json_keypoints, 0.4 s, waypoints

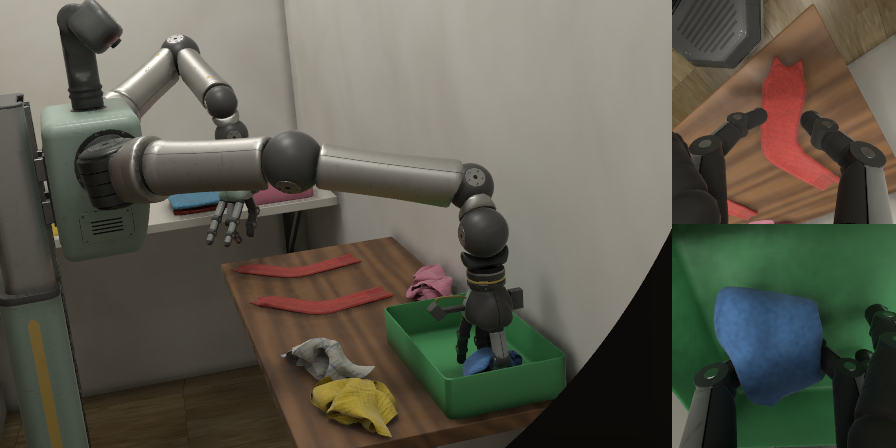R 587 -625 30, 1 -1 -100, 8 100 -1, 6, tips 0 -14 144, 23 78 145, 0 9 144, -23 78 145. L 362 193 93, 0 -1 -100, 72 70 -1, 30, tips 0 25 145, 23 -103 129, 0 -23 147, -23 -100 131. Base. Camera -3 -1859 686, 27 92 -27, 95 -30 -9
{"right": {"points": [586.8, -624.0, 150.4, 586.5, -637.8, 30.5, 588.5, -612.1, 30.3], "thumb": [0.0, -14.2, 144.2], "index": [23.0, 77.9, 145.2], "middle": [0.0, 9.4, 144.4], "ring": [-23.0, 77.8, 145.2]}, "left": {"points": [362.6, 193.6, 212.7, 380.5, 210.5, 92.5, 344.2, 175.4, 92.8], "thumb": [0.0, 24.9, 144.9], "index": [23.0, -103.0, 128.7], "middle": [0.0, -23.3, 146.8], "ring": [-23.0, -100.3, 131.3]}, "base": [0.0, 0.0, 0.000]}

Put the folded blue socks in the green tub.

{"right": {"points": [585.8, -622.9, 149.2, 585.6, -633.7, 29.2, 587.2, -613.8, 29.1], "thumb": [0.0, -8.7, 141.7], "index": [23.0, 86.9, 140.2], "middle": [0.0, 2.4, 141.4], "ring": [-23.0, 86.9, 140.2]}, "left": {"points": [362.6, 193.7, 212.7, 380.3, 210.3, 92.5, 344.3, 175.5, 92.9], "thumb": [0.0, 24.5, 144.9], "index": [23.0, -102.2, 128.6], "middle": [0.0, -23.6, 146.8], "ring": [-23.0, -103.5, 129.0]}, "base": [0.1, 0.1, 0.000]}
